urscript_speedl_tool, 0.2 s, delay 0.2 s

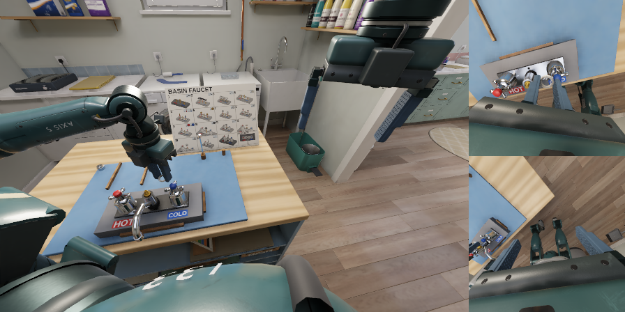R 180 136 232, 0 100 0, 94 0 -33, 110. L -205 334 300, 1 100 1, 95 0 -30, 26. Base. Camera 493, 0 66 76, 100 0 0

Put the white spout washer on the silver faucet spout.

speedl(in_tool([0.000, 0.000, 0.000, 0.00, 0.00, 0.00]), a=5) # right
rq_move(0) # right
speedl(in_tool([-0.038, -0.043, 0.050, 0.01, 0.00, -0.04]), a=5) # left
rq_move(202) # left
set_base([0.000, 0.000, 0.00])
